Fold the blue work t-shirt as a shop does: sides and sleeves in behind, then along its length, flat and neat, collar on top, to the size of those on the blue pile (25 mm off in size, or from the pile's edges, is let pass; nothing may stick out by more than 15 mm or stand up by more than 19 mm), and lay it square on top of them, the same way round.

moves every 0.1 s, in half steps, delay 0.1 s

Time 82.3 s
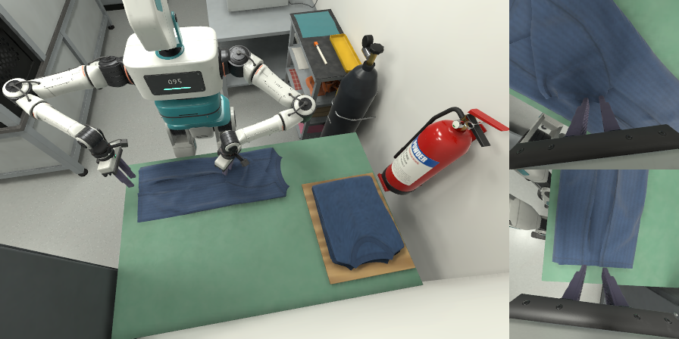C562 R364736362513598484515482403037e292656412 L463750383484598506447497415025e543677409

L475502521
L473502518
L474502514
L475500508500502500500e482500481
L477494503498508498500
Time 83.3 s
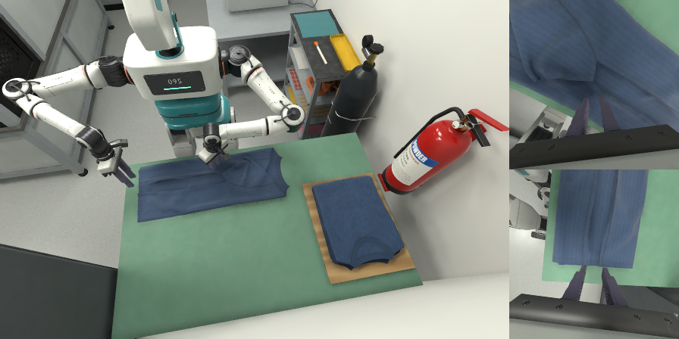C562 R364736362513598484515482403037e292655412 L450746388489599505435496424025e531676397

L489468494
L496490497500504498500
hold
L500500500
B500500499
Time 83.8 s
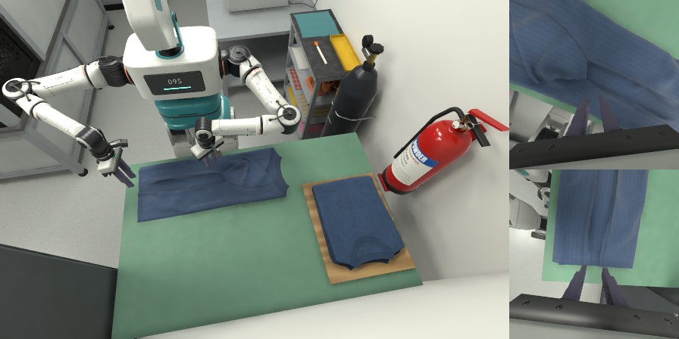C562 R365736362513598484515482403037e292655412 L448739386492600503428497430025e527673393

B500500493
B499500481
R498500500 B499500467
L498500500 B499500455
R498500502 B499500445
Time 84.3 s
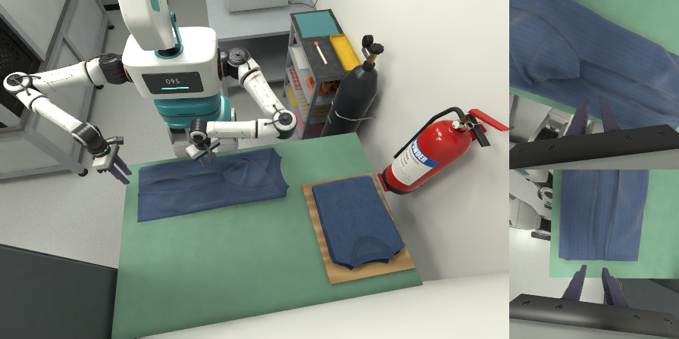C562 R357736367512598483508482402037e290655419 L442739385492600504424497435025e523673388

B499500436
B498500430
B498500426
B498500426
B498500428
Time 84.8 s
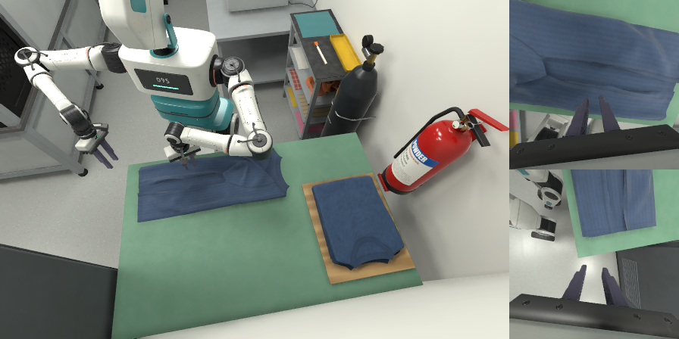C562 R335736388508598480483482403037e283656454 L421739383494600506410497457025e502673366

B499500432
B499500438
B499500448
B499500459
B499500471
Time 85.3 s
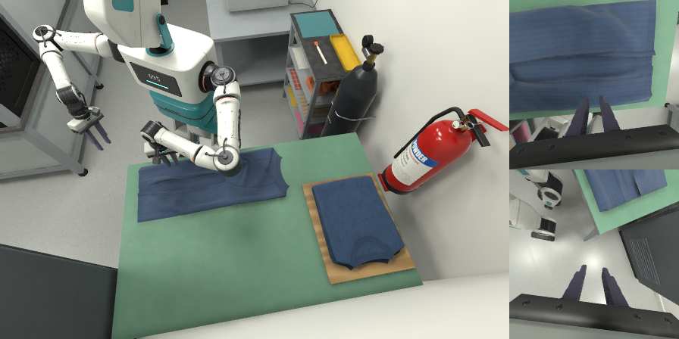C562 R320736411503598479461482410037e285656489 L403739386495600507402497479025e476673350

B499500485
R501500497 L502500499
hold
hold
hold
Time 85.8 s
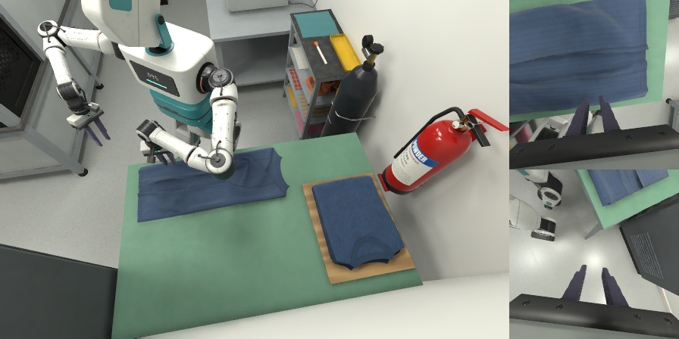C562 R319736414502598479457482411037e287655496 L400739387495600507402497483025e470673347

hold
R519500484505512497509 L491496464499500498519
R536500469509522496500 L481492429498500496500
R543500461511526495500 L477492418498498496500
R542502464511528495500 L479494421496498496500
R541502466511528495500 L479494426496500496500
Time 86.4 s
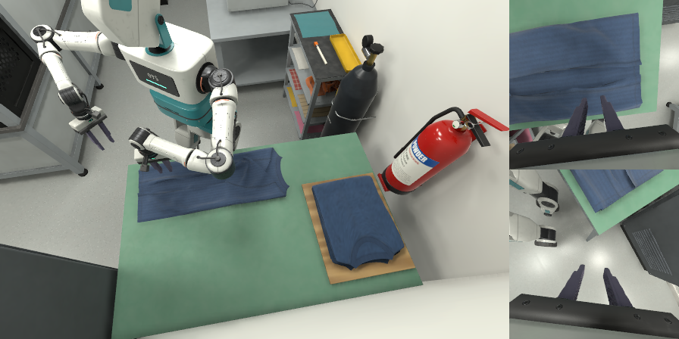C562 R325736409502599484445488417046e286653483 L397738375498600507402499482042e470671347

R541502466511526495500 L476494429496500497500
R540500469510526493500e512488434 L476496434496500497500
R540500472510526493500 L478498437496498496500
R540502472509526496500 L479498444496498496500
R540502472511526495500 L476498447496498496500
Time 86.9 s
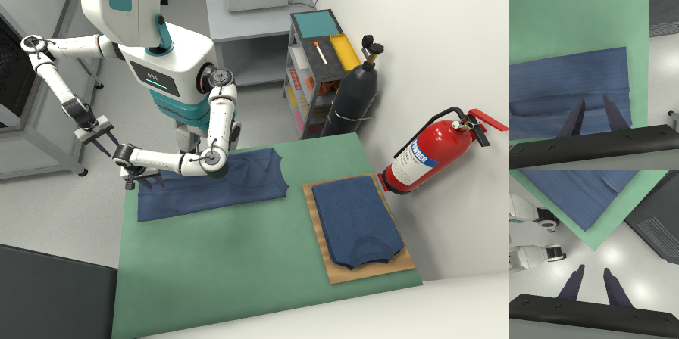C562 R336736400505600494425500433046e289650463 L391737356502600504402503482044e465669347

R536502473511526495500 L476500452
R537504475508526494500 L477500458496500497500
R538504477504522496500 L477502462496500497500
R536506478504520498500 L476504465497502499500
R534510479503518501500 L475508468499502498500
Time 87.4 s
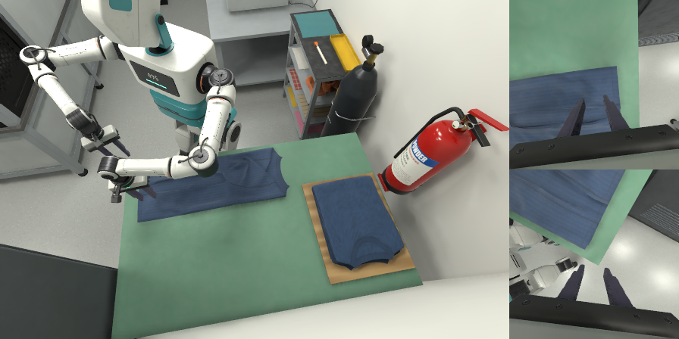C562 R346737393509600501412508453046e294651448 L385737344506600502402506481044e456668348

R535512481500518500500 L475510468499502498500
R535514481500518500500 L477514471
R533516481500518500500 L478518473500502500500
R534518483500518500500e523504466 L477520476499502498500
R532520484502518499500e523504469 L477522480499502498500
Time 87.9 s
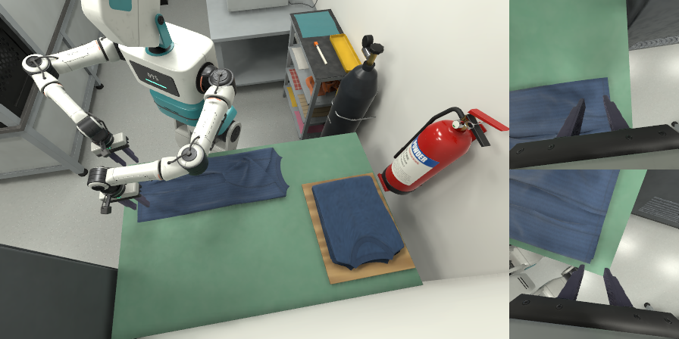C562 R356740388509600502405509470046e299653439 L379740335507600502402507483044e447668350

R532522484502518499500 L477522485
R530520488500516500500 L478522486500502500500
R519512493500510500500 L487512491
L496504497
hold
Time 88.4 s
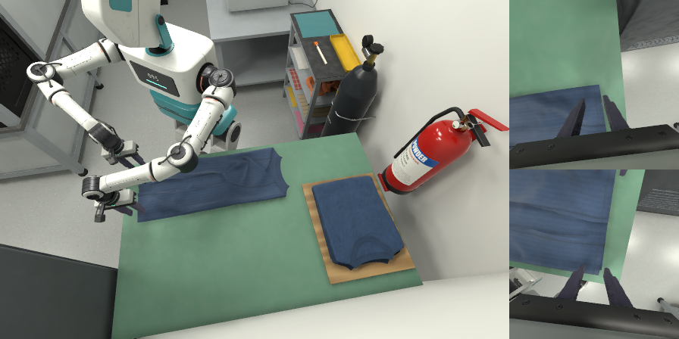C562 R364745384509600502402509484046e305655431 L373745331508600502402509484044e439671353

L500500500
R500502500 L500502500
R501510497 L497512499
R500520496 L497522499
R500524496 L497524499
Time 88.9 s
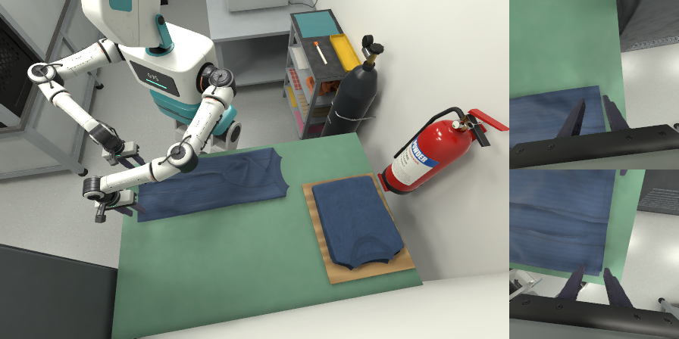C562 R364747384509600502402509484046e305656431 L373747331508600502402508484044e438671353

R500524496 L499522498
R500522496 L499520498
R499518498 L499518498
R500514500 L499516498
R500514500 L500514500
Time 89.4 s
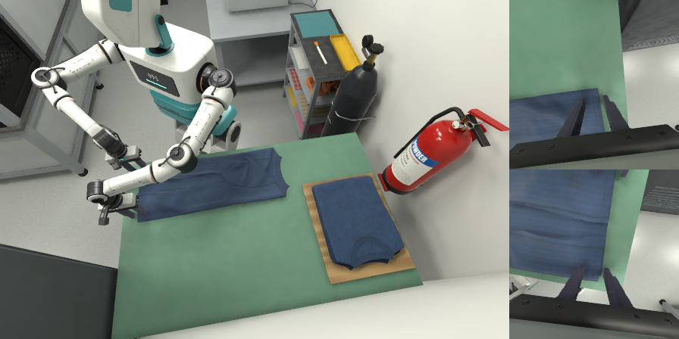C562 R364753383509600502402509484046e306659430 L372753331508600502402508484044e437674355

R500512500 L500512500
R500510500 L500510500
hold
hold
hold
R503504501500500500496 L503502501499500498496
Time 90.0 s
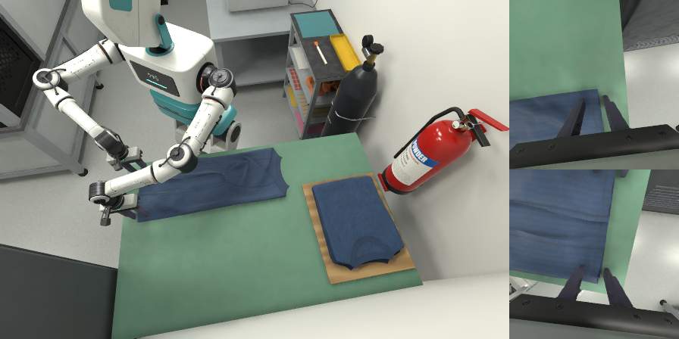C562 R364755383509600501402509484046e306660430 L372755331508600501402508484044e437675355

R504504500501500497491 L504502500500500496492
R507504501 L507502501
R507504501500500496486 L507504501501500497487
R510504502 L509504500501500497500
R508504503500500496495 L510504502502500495483
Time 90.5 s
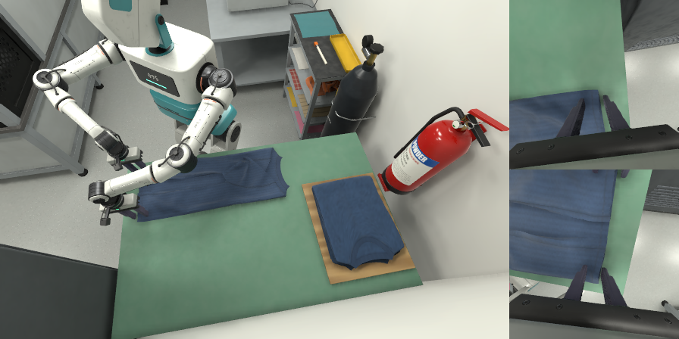C562 R364755383510599501402510484033e306661430 L373755331509600501402509484044e436675355

R510504502502500495500 L512504501501500493500
R510504502502500495495 L510504502502500495484
R512504501 L509504500500500496500
R510504502500500496494 L509502500500500496495
R513504503 L512504501
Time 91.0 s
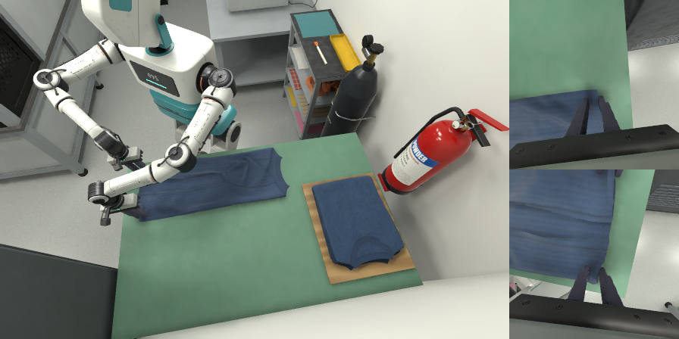C562 R366755383513599502402513485020e306661430 L375755331513599502402513484020e436675355

R511504504502500495494 L509504500500500496495
R511504504 L509504500502500495500
R506504504501500497492 L507502501502500495492
R508504503501498497493 L509504500500500496492
R506506504501500497495 L509504500
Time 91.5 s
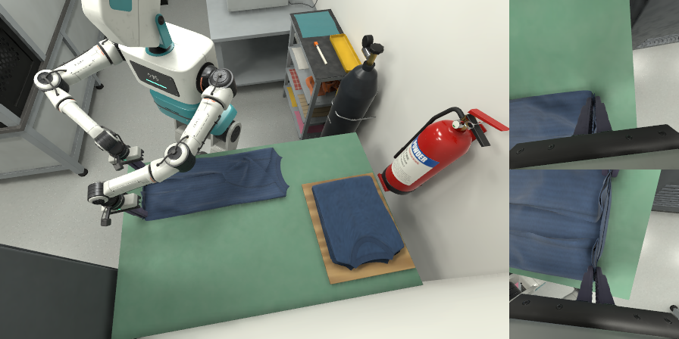C562 R368754384516599502403516484007e306662430 L377755331516599503403516484007e435675356

R506506504501500497500 L509504500
R506504504
hold
L504504500
hold
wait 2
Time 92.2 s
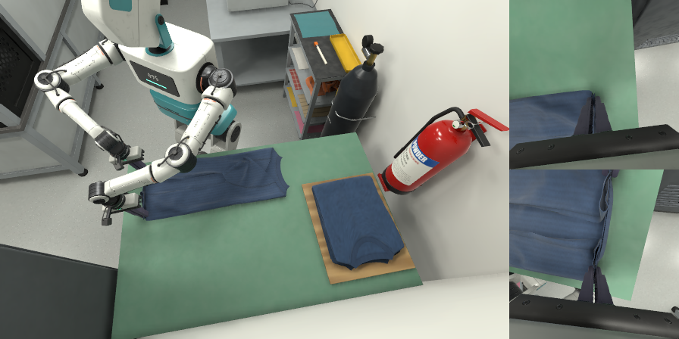C562 R369755384517599502403517484004e306663430 L377755332516599502403516484007e436675355

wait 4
L504502500
R503498501 L504498498
R501492502 L504492498
R499486503 L499484498
R498482501 L497480499
R498480501 L496480500
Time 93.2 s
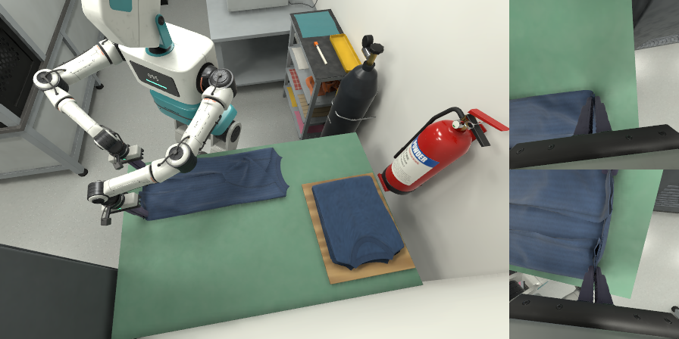C562 R369752384517598502403517484004e305662431 L378752331517599502403517484007e436674355

R496480500 L496480500
R496478500 L495478498
R496476500 L495476498
R493474499501500502500 L495474498
R493472499500500504500 L493472499499500503500
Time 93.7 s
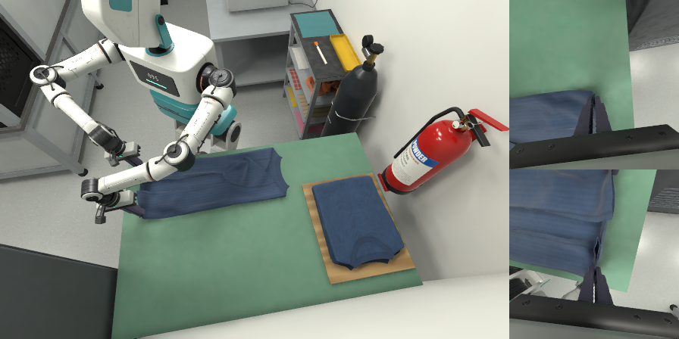C562 R368746384517599502403517484004e304659432 L376746331517599502403517484007e436671355

R492470497500500504500 L491470500500500504500
R488468499500500504500 L490468498500500504500
R486464498500500504500 L487464497500500504500
R486462498500500504500e500468504 L486462498500500504500
R486462498500500504500 L484462499500500504500
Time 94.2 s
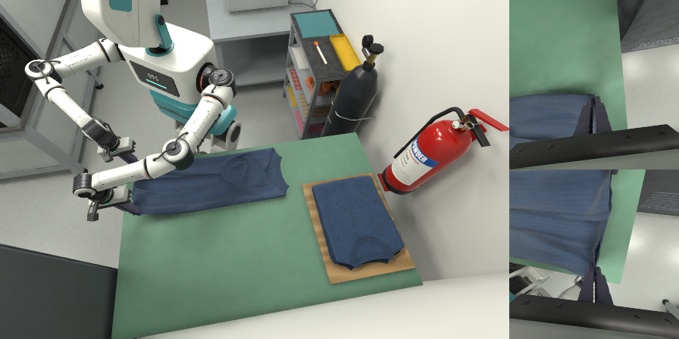C562 R365738384513599502402514484004e304653433 L374738330513599502402514484007e436667354

R483462497501500506500 L484462499498500505500
R483462497501500506500 L483460497498500505500
R485460496498500505500 L485460496500500504500
R485462496498500505500 L486462498500500504500
R484464499500500504500 L486464498500500504500
